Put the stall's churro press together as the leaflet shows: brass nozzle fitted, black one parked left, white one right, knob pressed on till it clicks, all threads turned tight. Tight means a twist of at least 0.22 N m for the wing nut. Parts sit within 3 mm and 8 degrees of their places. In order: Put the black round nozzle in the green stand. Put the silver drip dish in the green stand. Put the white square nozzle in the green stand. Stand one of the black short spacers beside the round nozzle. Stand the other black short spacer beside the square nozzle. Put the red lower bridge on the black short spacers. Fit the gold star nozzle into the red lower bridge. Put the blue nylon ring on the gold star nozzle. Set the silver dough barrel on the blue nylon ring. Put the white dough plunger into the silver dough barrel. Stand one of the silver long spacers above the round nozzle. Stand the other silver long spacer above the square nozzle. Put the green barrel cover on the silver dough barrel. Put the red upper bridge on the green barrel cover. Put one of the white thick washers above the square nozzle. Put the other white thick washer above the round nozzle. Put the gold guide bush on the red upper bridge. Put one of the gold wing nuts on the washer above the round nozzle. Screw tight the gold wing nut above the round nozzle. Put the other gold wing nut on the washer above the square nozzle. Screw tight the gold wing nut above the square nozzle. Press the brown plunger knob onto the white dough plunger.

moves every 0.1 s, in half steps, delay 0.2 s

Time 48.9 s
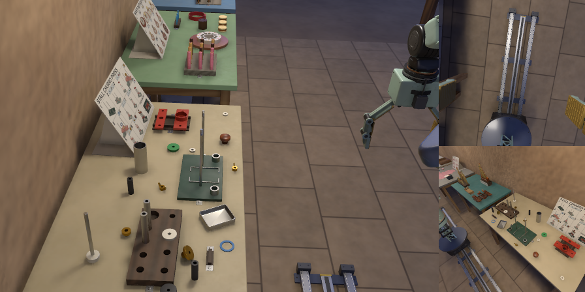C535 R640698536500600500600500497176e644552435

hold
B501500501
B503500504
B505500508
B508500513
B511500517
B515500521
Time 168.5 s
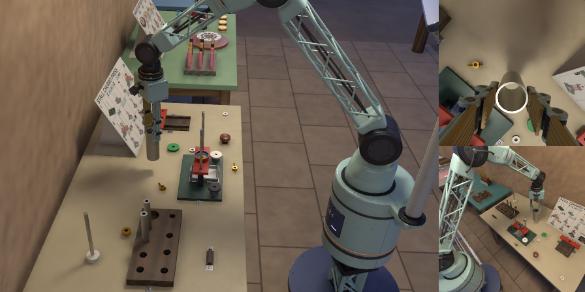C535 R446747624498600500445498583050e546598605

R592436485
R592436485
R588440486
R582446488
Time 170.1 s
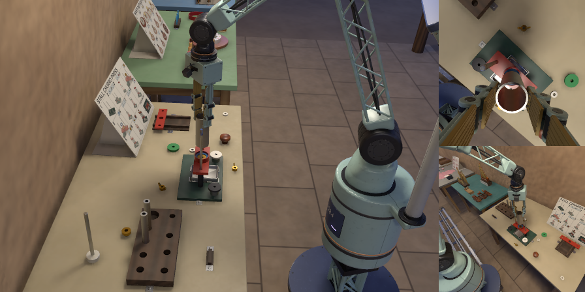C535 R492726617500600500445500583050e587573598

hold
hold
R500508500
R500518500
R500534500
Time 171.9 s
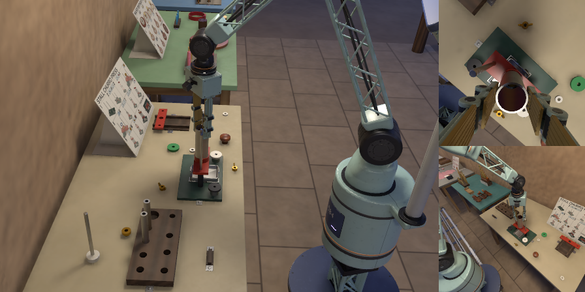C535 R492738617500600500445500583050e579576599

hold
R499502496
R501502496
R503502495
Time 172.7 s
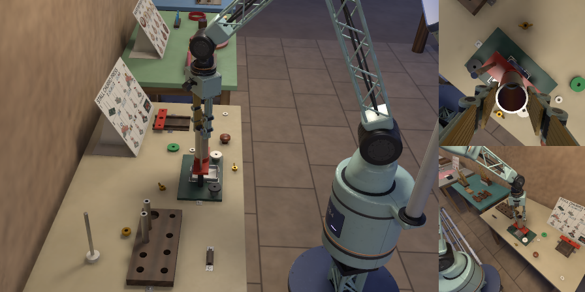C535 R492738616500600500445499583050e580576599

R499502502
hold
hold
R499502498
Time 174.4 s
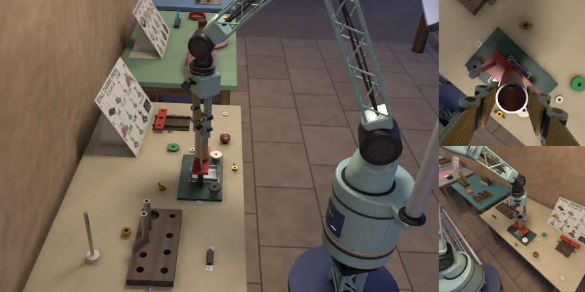C535 R491738617501600500445500583050e579577599

R506502500
R505502503
R502502506
R497502505
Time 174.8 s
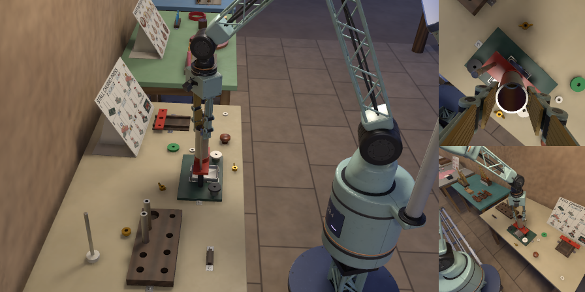C535 R492738616499600500445499583050e580576599

R497502503
R498502499
R499502496
R499504496
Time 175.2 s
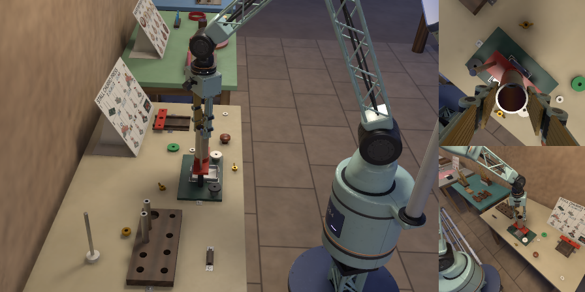C535 R492738617500600499445501583050e579576600

R499506498
R500508500
hold
hold
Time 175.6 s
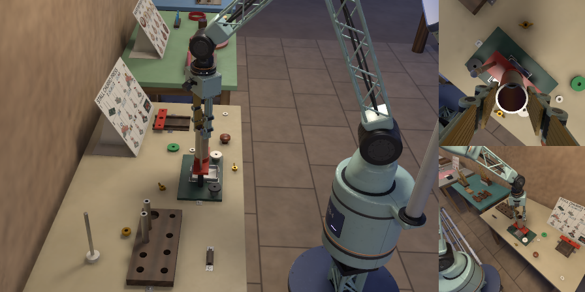C535 R492738617500600500445500583050e579576599

hold
R499500498
R499494498
R499486498
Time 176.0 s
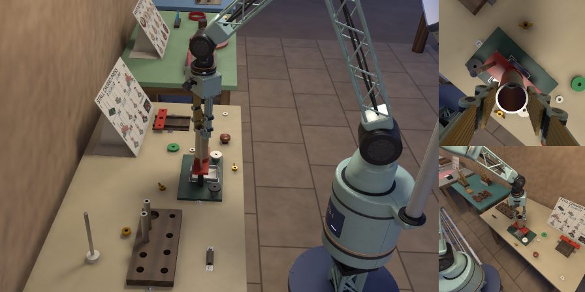C535 R492738617500600500445500583050e579576599

R500482500
R500486500
hold
hold
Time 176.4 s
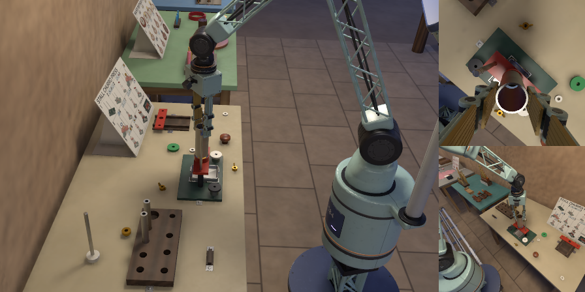C535 R492736616500600500445500583050e581576599

hold
hold
R501496502
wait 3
R498500501502500499500
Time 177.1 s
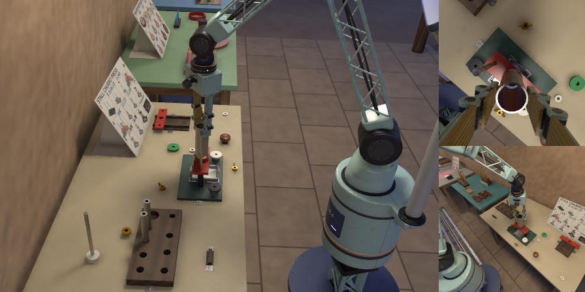C535 R492736617500600500445500583050e581576599

R498504501504500499500
R500506500
R500504500504500499500
hold
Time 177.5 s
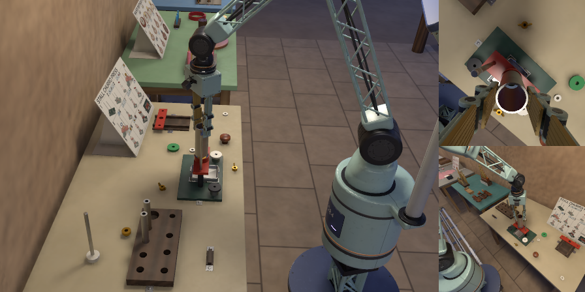C535 R492737617501600501445499583050e580576599

hold
hold
R502500499
R504504499
hold
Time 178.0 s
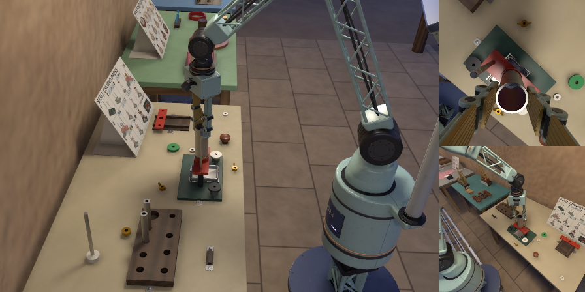C535 R492737617501600503445498583050e579576598

hold
hold
hold
R500500500
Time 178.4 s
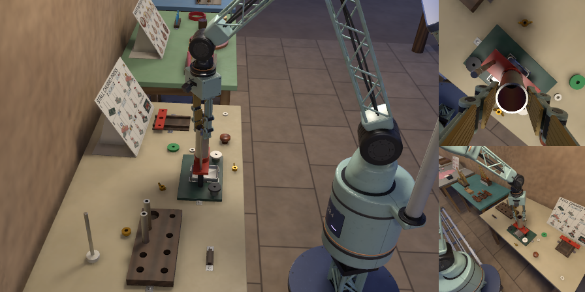C535 R492738617501600503445498583050e579576598

hold
R499502498
R500502500
hold
R500498500
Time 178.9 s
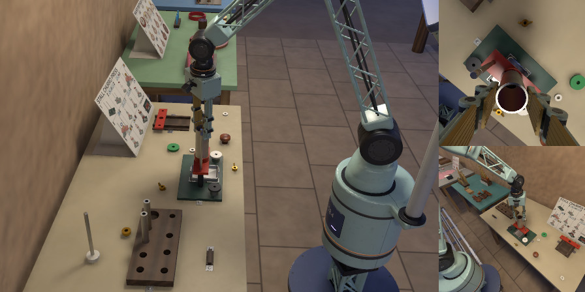C535 R492739616501600503445498583050e579576598

hold
hold
R500502500
R500506500
R500506500
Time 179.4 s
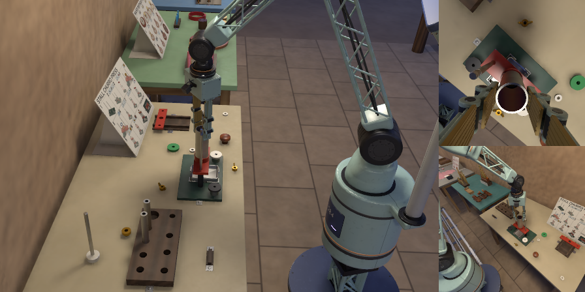C535 R492739616501600503445498583049e579577598

hold
hold
R502504499499500498513
hold
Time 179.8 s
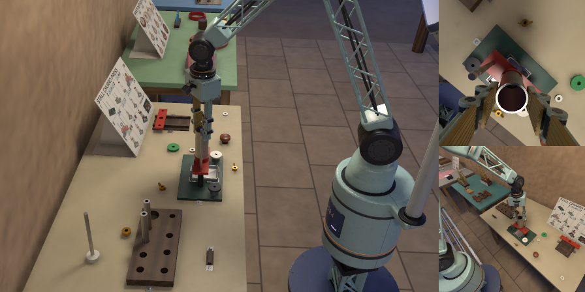C535 R492740616501600503445498583050e578577599

hold
R500500500
R498492501
R500480500
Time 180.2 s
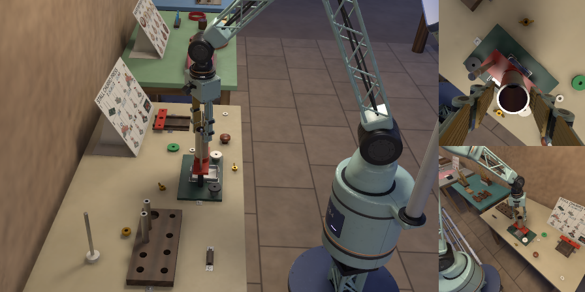C535 R492741616502600502445499583063e577577599

R500454500
R500426500
R499408498
R497400497
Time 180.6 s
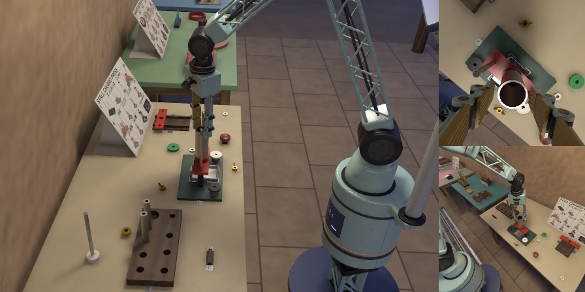C535 R492734616501600502445499583063e580576598

R487412483500500500475
R470434463
R452464439499500498500
R435490421
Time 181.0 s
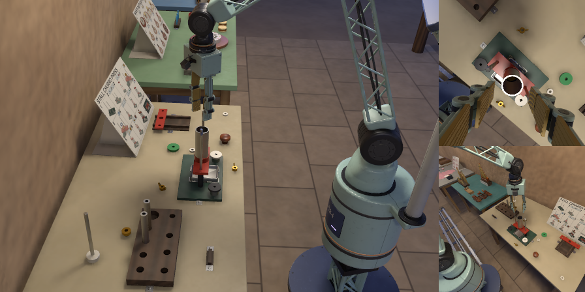C535 R490715614500600503445498583061e591571596

R427506411
R426516407
R426518407496500501500
R426520407
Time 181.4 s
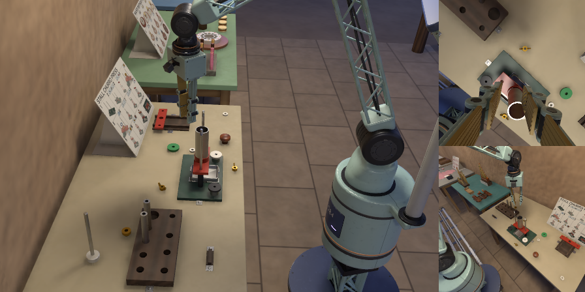C535 R477712598502600503445498583038e583574590

R426522407
R428522407
R427522409
R427522409
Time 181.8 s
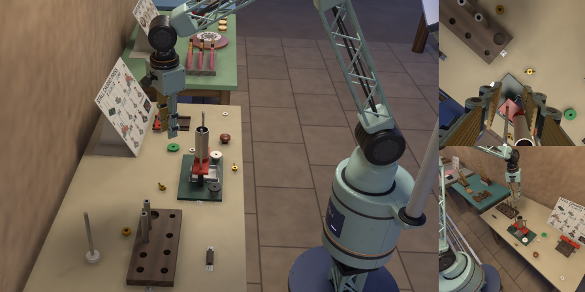C535 R462716579502600503445499583038e569581583

R426522407
R426524405
R426522407495500506500
R426524407
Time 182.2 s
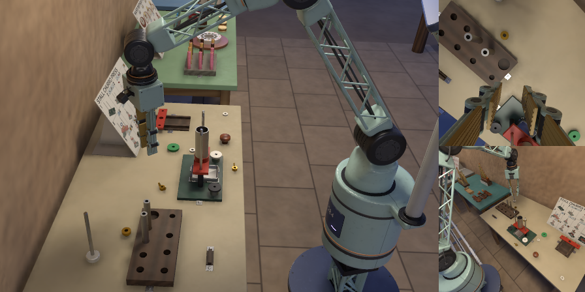C535 R447720560503600503445499583038e555590574

R429522409
R426524407
R427522409
R426524407
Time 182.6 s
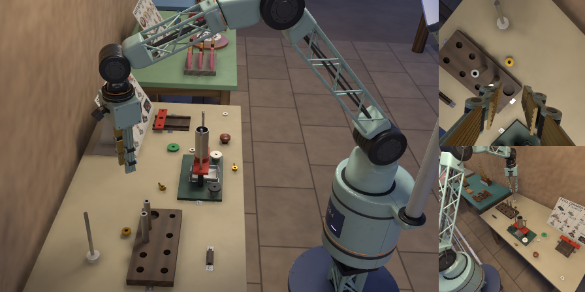C535 R432724541502600502445499584038e542601564

R429524409
R430524412
R438520425
R447518436
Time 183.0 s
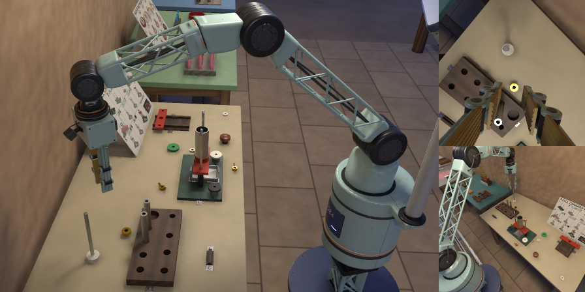C535 R418728522502600502445499584038e529616554

R463514453
R476510470
R487506483497500503500
hold
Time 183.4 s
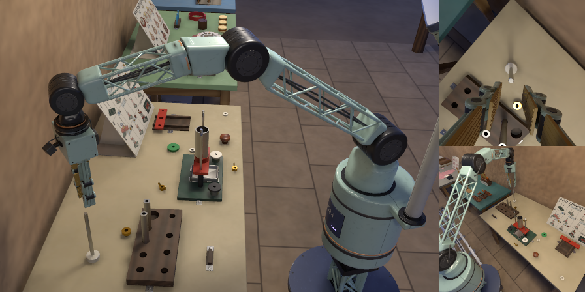C535 R408731510501600502445499583038e519631545

hold
hold
hold
R498514501
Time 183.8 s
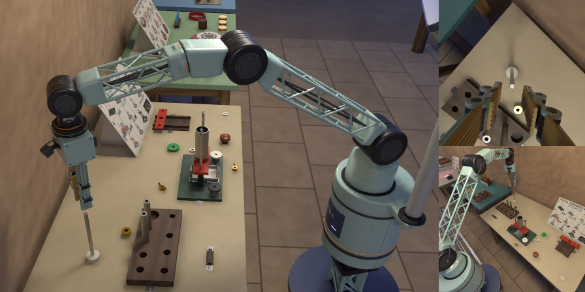C535 R407732509501600501445500584038e518633545

R500528500
R500552500
R500562500
R498562501
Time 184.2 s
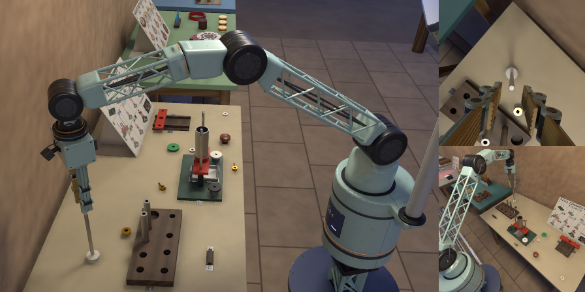C535 R407736509501600500445500584038e518633545

R500552500
R502534499
R500524500
R500510500
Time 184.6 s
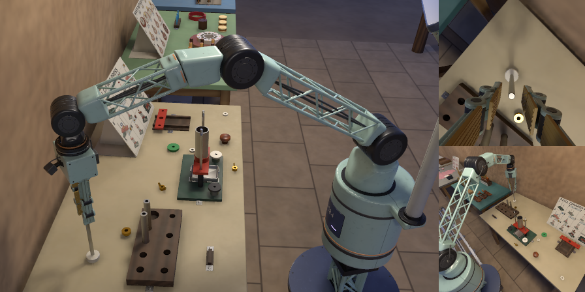C535 R407747509501600501445500584038e516636544

hold
hold
hold
R500500500498500501462
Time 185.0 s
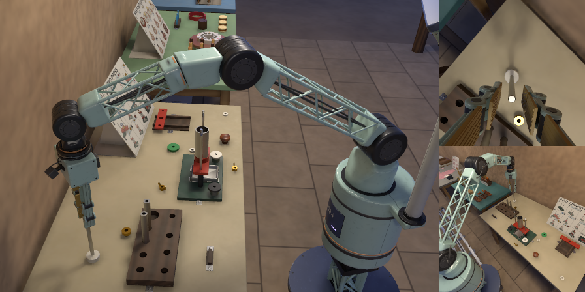C535 R407750509500600500445500584038e516637544

hold
hold
hold
hold
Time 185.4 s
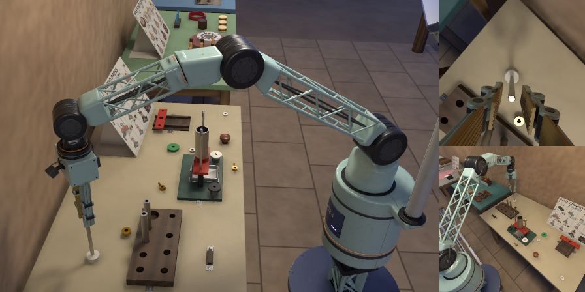C535 R407749509500600500445500584027e516636544

hold
R500498500
R501488502
R503472503
R513446517
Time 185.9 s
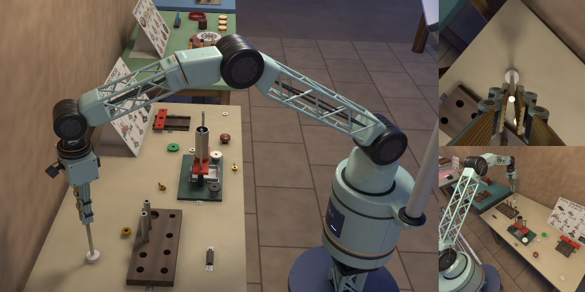C535 R407750509500600500445500584011e516636544

R527428534
R541420554
R554426567
R560436576501500498500
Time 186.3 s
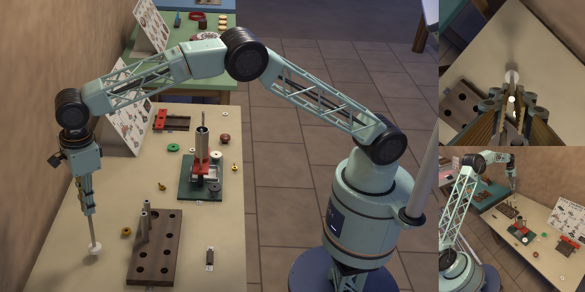C535 R410740513499600500445500584011e520629547

R562440580
R562440580
R562440580
R562440580
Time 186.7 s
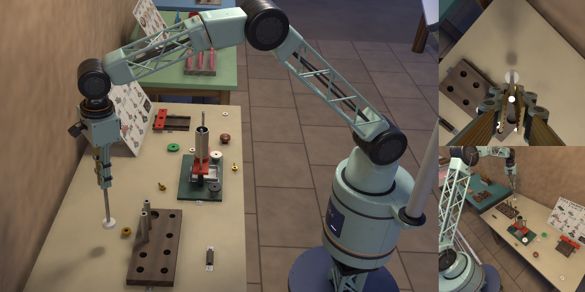C535 R421727528498600499445500583011e534611557

R560442580
R562442580
R562442580
R562442580
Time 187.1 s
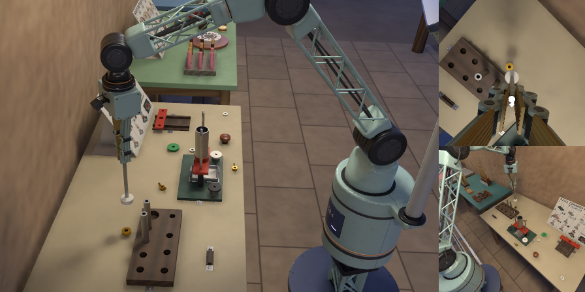C535 R434715544498600499445500583011e547597567

R560440580
R560440580
R560442580
R562442580
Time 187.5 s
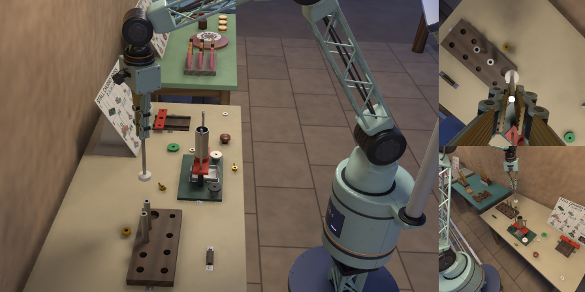C535 R447703561498600499445500583011e562586576

R562442580
R562440580
R560442580
R562442582
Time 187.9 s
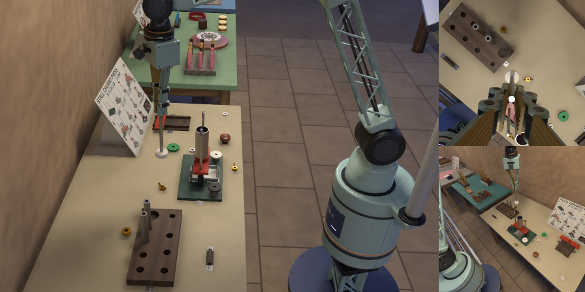C535 R460691577498600499445500583011e576577583

R560444580
R559448578
R557456577
R552472570
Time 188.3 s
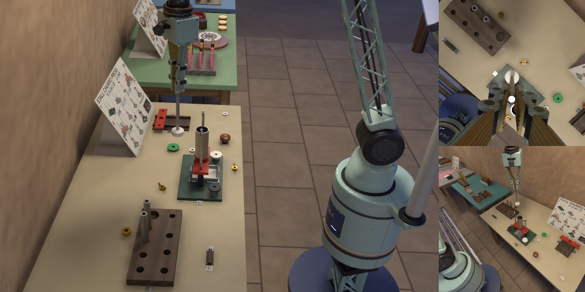C535 R473679594498600499445500583011e590571589

R546492563
R538516551505500496500
R529530541
R519530528
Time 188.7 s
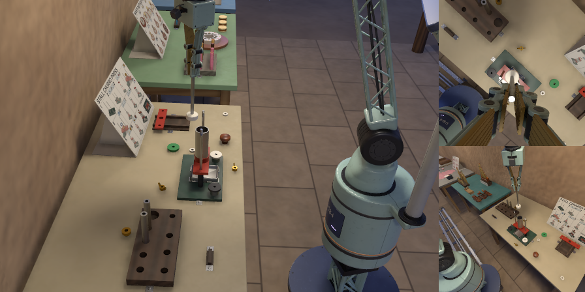C535 R485673608499600499445500583011e601568593

R509520516501500498500
R504510507
hold
R500498500
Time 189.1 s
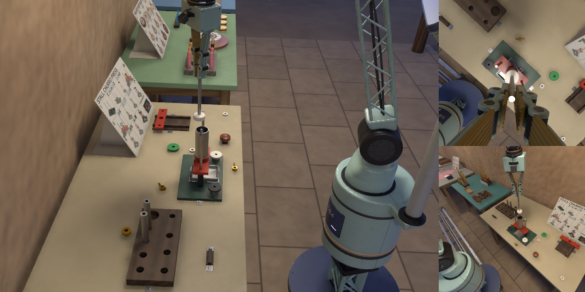C535 R489679615500600500445500583011e603567594

hold
hold
hold
R503506503
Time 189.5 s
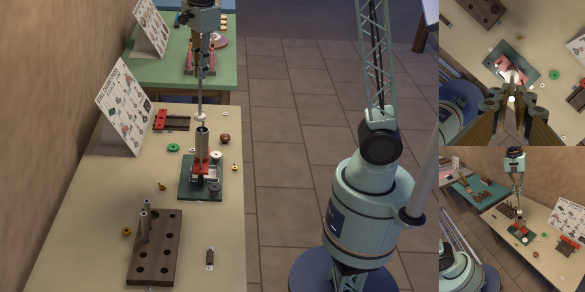C535 R489679615500600500445500583011e602568594

R507516504
R511530507
R513540509498500501500
R509540508
R505534503
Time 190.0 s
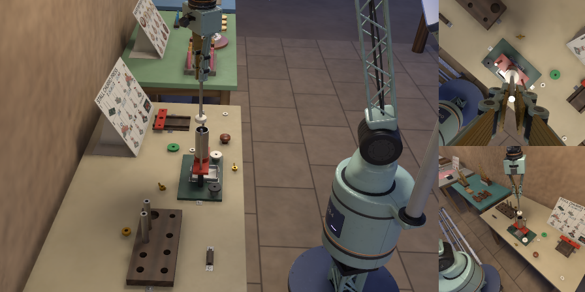C535 R491682616500600500445500583011e603567594

R500522500
R500514500
hold
hold
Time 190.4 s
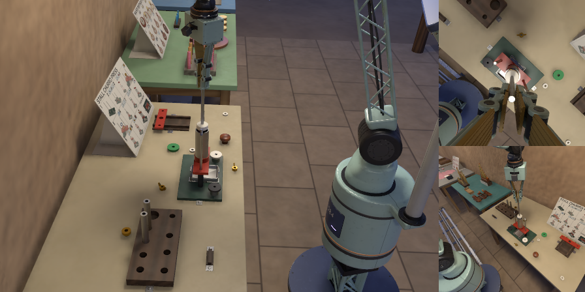C535 R492690617500600499445501583011e601568595

hold
R500504500
R500508500
R500508500
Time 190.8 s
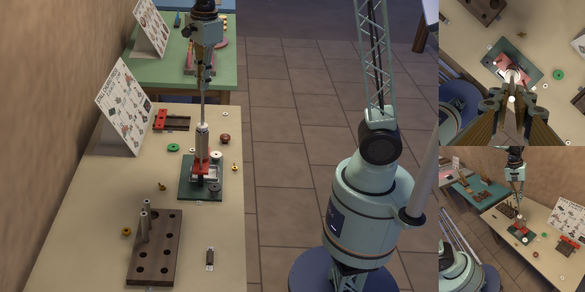C535 R492691617500600499445501583011e601568595

R500504500
R500502500
hold
R500500500
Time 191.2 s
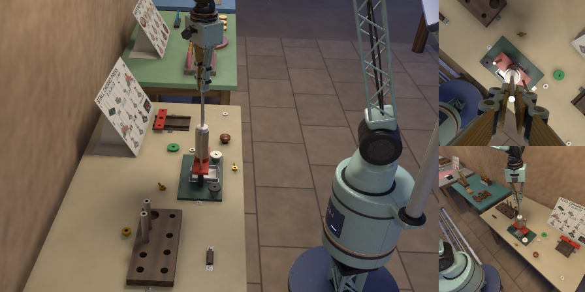C535 R492692617500600499445501583011e601568595

hold
R500502500
R500512500
R500526500
R500546500
R500558500
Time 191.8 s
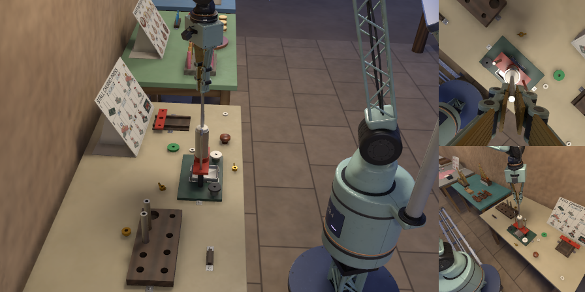C535 R492693617500600499445501583011e600568595

R500564500
R502564499
R500562500
R500562500
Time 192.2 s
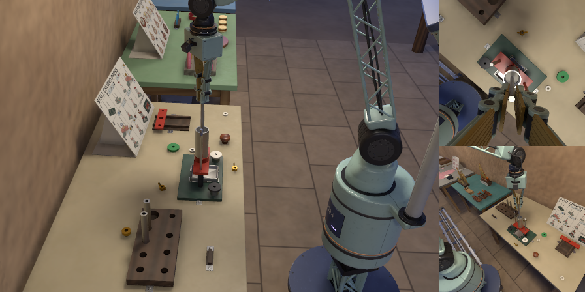C535 R492705617501600499445501583011e596570596

R500554500
R500542500
R502528499
R500520500
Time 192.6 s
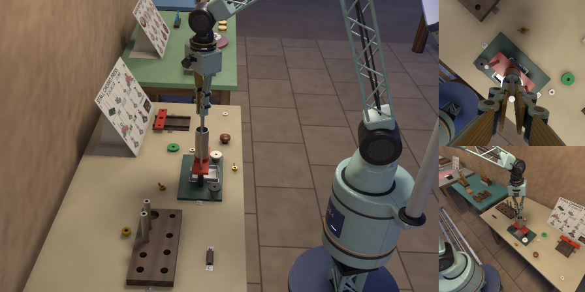C535 R492718617500600499445501583011e590572597

R500508500
hold
hold
hold
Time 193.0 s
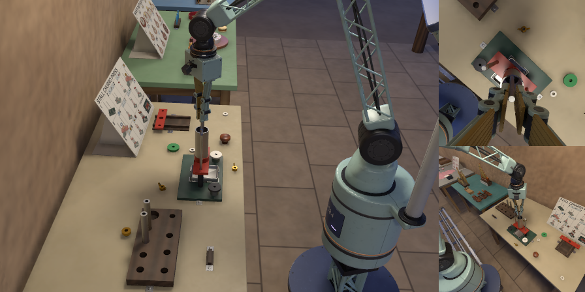C535 R492723617500600499445501583011e588573598

R500502500500500500513
hold
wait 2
R500492500
R500482500
